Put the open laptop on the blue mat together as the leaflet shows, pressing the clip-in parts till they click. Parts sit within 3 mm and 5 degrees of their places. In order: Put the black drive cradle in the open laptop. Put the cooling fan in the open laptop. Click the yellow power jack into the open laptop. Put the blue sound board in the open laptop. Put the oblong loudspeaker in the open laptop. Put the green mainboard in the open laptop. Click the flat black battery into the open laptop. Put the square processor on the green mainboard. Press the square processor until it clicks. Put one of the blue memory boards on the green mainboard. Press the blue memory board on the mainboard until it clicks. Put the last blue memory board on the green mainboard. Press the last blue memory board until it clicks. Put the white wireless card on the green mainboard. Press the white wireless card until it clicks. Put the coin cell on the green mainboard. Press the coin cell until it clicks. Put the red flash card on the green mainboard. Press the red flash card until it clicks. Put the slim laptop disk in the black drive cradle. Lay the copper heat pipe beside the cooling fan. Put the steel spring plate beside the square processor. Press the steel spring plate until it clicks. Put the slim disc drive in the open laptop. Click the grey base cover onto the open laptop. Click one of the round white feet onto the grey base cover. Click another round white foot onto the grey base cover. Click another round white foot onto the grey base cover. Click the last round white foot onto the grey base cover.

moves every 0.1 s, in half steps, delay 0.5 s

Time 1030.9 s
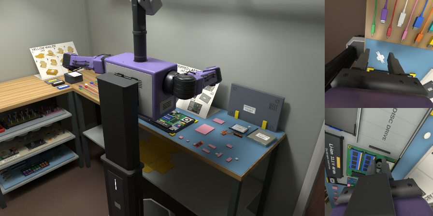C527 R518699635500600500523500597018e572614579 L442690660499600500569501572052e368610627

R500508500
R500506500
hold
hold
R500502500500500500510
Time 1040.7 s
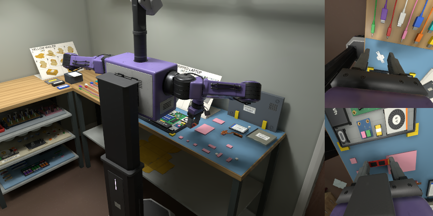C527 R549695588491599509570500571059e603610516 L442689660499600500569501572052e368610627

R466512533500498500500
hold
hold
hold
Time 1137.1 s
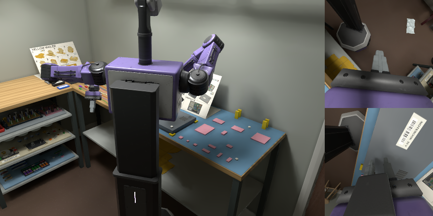C527 R519691599499600501523500597028e581576589 L394690613496583444400500506000e357611578

R660504507499524498500e570518386
R660504507499522496500e557522391
R661504507499522496500e544526397
R660504507499522496500e534530410
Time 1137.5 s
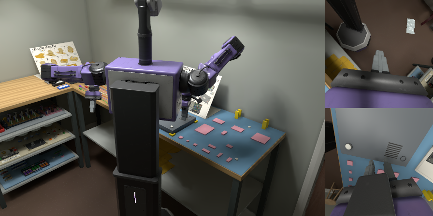C527 R544692600499600500534500594028e597576576 L394690613496583444400499506000e356611578

R660504507499522498500e526530423
R660504507499520498500e519532440
R662502508499520498500e515532452
R662502509499518498500e511532466
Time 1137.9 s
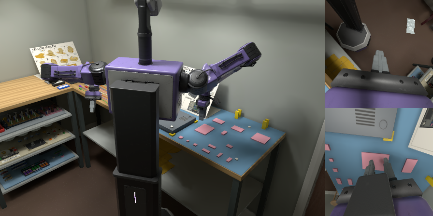C527 R571692601499600500547500588028e611579555 L394690613496583444400499506000e357611578

R660502507499516496500e509530482
R653502506499514496500e507530495
R627502504499512496500e505522507
R597500504501508497500
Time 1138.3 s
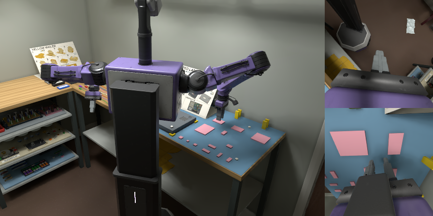C527 R602693603499600500559501581028e617586538 L394690613496583444400499506000e357611578

R556500503501504497500
hold
hold
hold
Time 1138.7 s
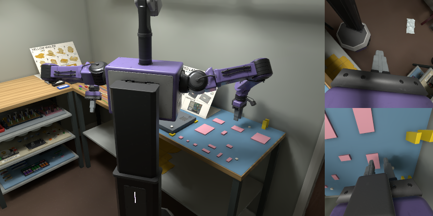C527 R629694604499600500567501574028e618592536 L394690613496583444400499506000e357611578

hold
hold
hold
hold
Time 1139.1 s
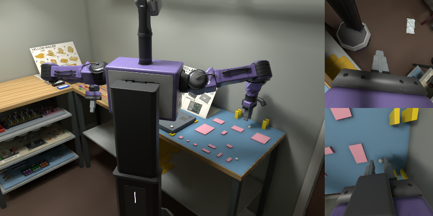C527 R639694604500600500569500573028e618593537 L394690613496583444400499507000e357611578

R508514493
R517532488
R520550484
R518556490
R511552494500502500500
R504540499
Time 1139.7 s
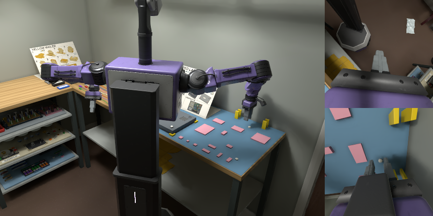C527 R639694604500600500569500573028e618593537 L394690613496583444400499507000e357611578

R500522500
hold
hold
R499500498
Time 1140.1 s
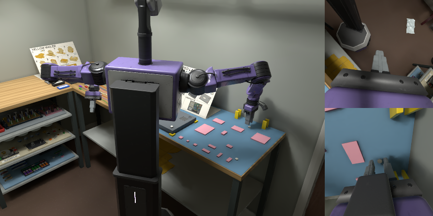C527 R642702602500600500569500572028e618596541 L394690613496583444400499507000e357611578

hold
R500500500500500500479
R500500500
hold
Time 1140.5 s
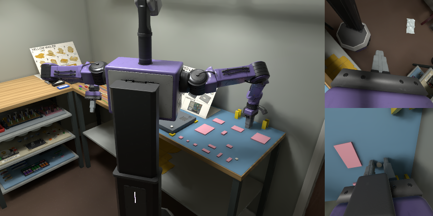C527 R642706602500600500570500572028e618597543 L394690613496583444400499507000e357611578

hold
hold
hold
R500470500
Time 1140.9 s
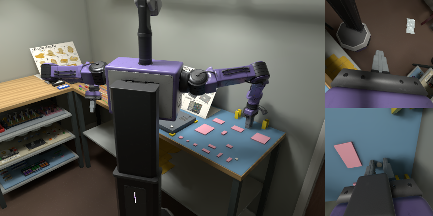C527 R642707602500600500570500572015e618597543 L394690613496583444400499507000e357611578

R492442503e502486463
R459424515e501478460
R414430526
R377450537
R358470544e485450541
R350490544e480454564
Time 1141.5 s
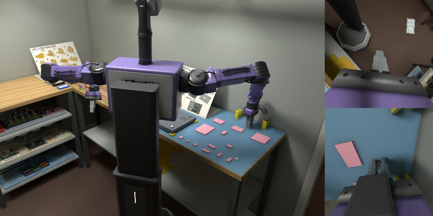C527 R642704602500600500570500572014e618597542 L394690613496583444400499507000e357611578

R348498545e474458577
R349502547e465462593
R348500549e456464598
R347500554e448472605
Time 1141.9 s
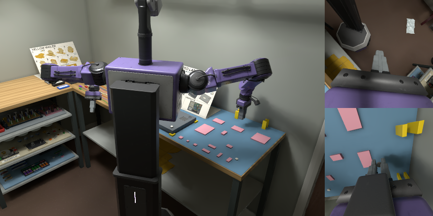C527 R624692608501600500570499572014e617588540 L394690613496583444400499507000e357611578

R348500556e438478607
R349502560e428486608
R351502563e422494604
R352502567e416504600
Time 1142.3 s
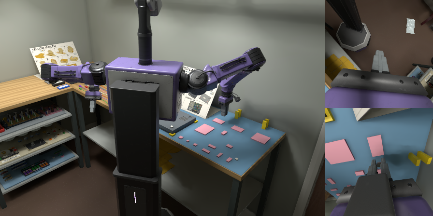C527 R598692616501600500570499572014e611581555 L394690613496583444400499507000e357611578

R353502569
R354500573
R355500577
R358500578e402534571
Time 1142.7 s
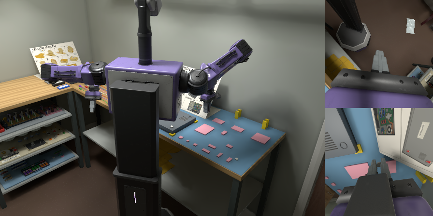C527 R575692625501600500570499572014e603578570 L394690613496583444400499507000e357611578

R358502580e401542562
R359502582e399554557
R360502583
R362504583
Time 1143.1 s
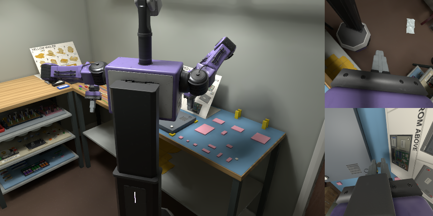C527 R549692637501600500570500572014e587578587 L394690613496583444400499507000e357611578

R369508578
R392516561
R420522545
R456518524
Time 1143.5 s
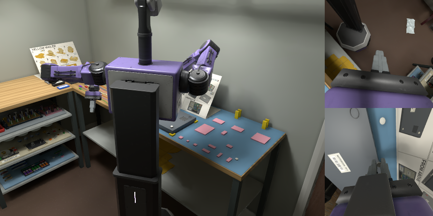C527 R525692652501600499570500572014e569585598 L394690613496583444400499507000e357611578

hold
hold
hold
hold
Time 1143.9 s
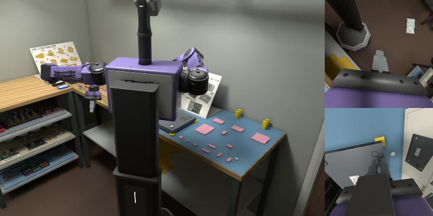C527 R504693664501600499570500572014e549597604 L394690613496583444400499507000e357611578

hold
hold
hold
R497504497500498500500
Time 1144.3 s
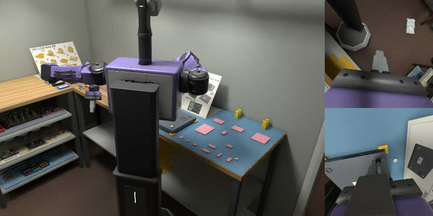C527 R500695667500600500570500572014e543602605 L394690613496583444400499507000e357611578

R494508496
R495512498
R497512499
R500510500
R500508500
hold
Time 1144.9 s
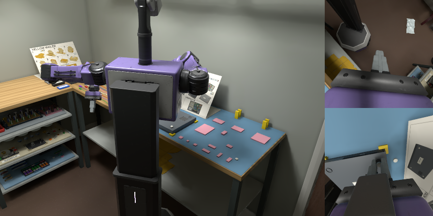C527 R500696666500600500569500572014e542602605 L394690613496583444400499507000e357611578

hold
hold
R500508500
R500514500
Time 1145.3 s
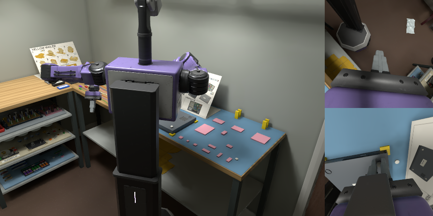C527 R500698666500600500569500572014e542604605 L394690613496583444400499507000e357611578

R499520498
R499526498
R499530498
R499532498
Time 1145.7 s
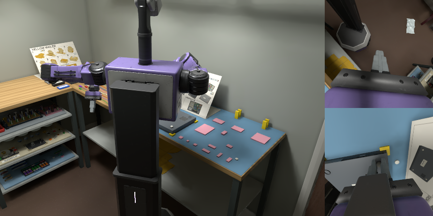C527 R500698666500600500569500572014e542604605 L394690613496583444400499507000e357611578

hold
R499530498
R499518498
R499506498
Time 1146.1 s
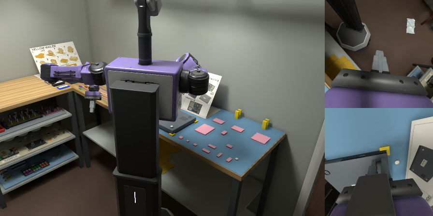C527 R500698666501600501569499572014e541605605 L394689613496583444400499507000e357611578

R499502498
R499500498
hold
hold
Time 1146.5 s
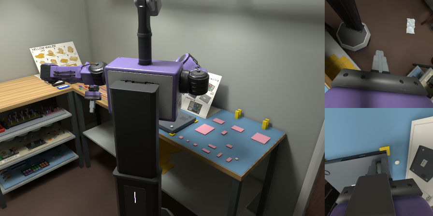C527 R500698666500600501569499572014e541605605 L394690613496583444400499507000e357611578

R497500499499500503510
R497500499499500503508
hold
hold
hold
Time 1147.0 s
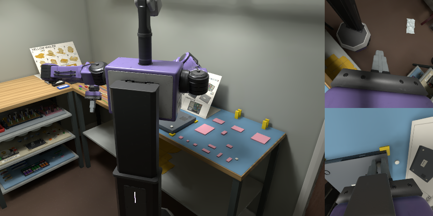C527 R500698666500600500569499572014e542604605 L394690613496583444400499506000e357611578

hold
R500500500
hold
hold
hold
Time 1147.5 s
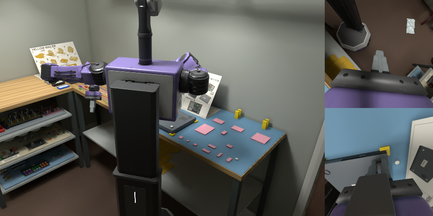C527 R500698666500600500569500572014e542604605 L394690613496583444400499507000e357611578

hold
R500494500e508500499
R500488500
R502480499
R500480500
R500484500
